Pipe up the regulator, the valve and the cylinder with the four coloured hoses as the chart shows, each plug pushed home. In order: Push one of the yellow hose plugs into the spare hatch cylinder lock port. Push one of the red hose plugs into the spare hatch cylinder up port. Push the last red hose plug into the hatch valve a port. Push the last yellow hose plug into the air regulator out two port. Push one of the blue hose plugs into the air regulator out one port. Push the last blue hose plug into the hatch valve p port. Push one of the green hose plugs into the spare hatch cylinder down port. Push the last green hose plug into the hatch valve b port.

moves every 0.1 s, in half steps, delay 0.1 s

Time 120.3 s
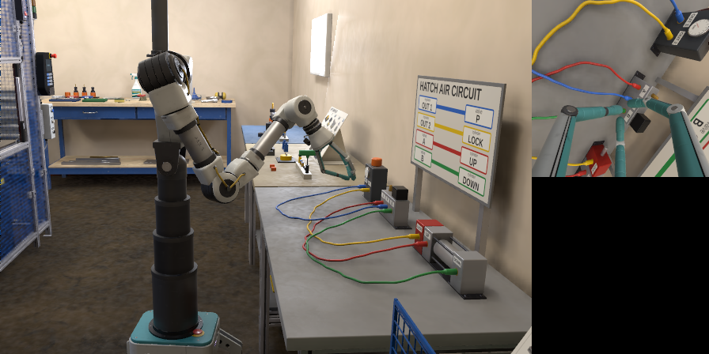C513 R567593673560580505579439506033t500482698i522513699m478513700e463596641

R403458563t500475502i515509500m485509500
R419464554t500479500i515509500m485509500e481500533
R438472541t500482500i515509500m484509500
R462484525t500483500i515509500m484509500
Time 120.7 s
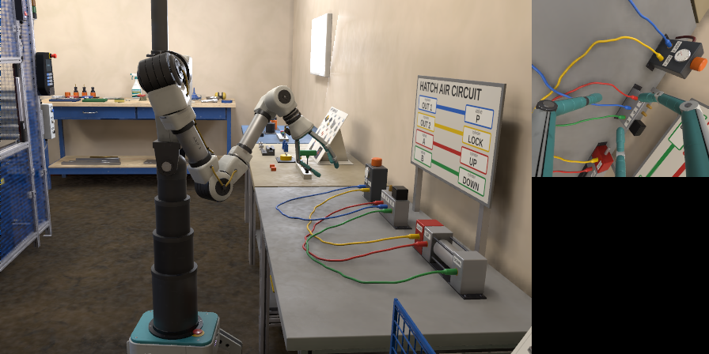C513 R553587682560580505579439506083t500451700i541524700m459524700e458597647

Rt500483500i516509500m484509500
Rt500483500i516509500m485509500
Rt500483500i516509500m485509500
Rt500483500i515509500m485509500
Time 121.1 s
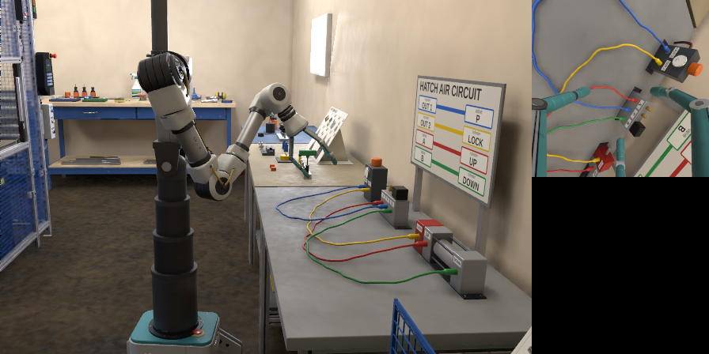C513 R550586684560580505580440506129t500429700i561535700m439535700e458597648

Rt500483499i515509499m485509499
Rt500483499i515508499m485508499
Rt500486500i513507500m487507500
Rm492504500
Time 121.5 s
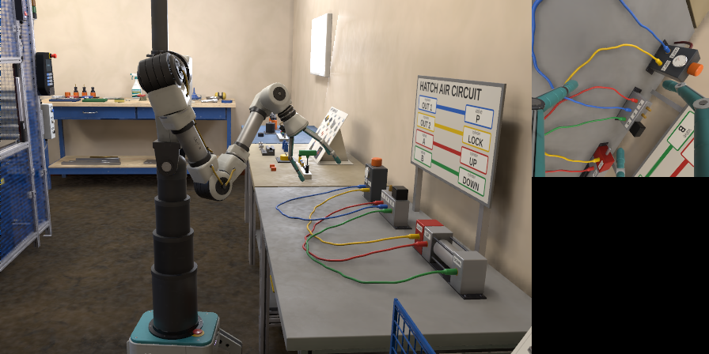C513 R550586684560580505580440506174t500407699i581547699m419547700e458597648

hold
hold
hold
hold
